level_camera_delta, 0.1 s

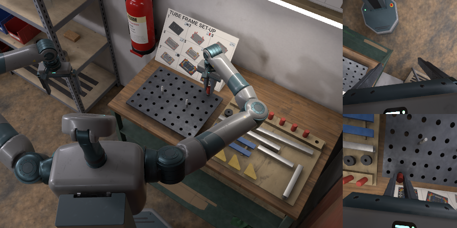R 160 1428 1126, 0 100 0, -82 0 57, 23. L -512 1272 1006, 0 100 0, -100 0 -2, 128. Base. Camera 1510, -2 82 56, 100 2 0

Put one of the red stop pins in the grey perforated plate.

R500507500500500500477 L500500500500500500500 B500500500
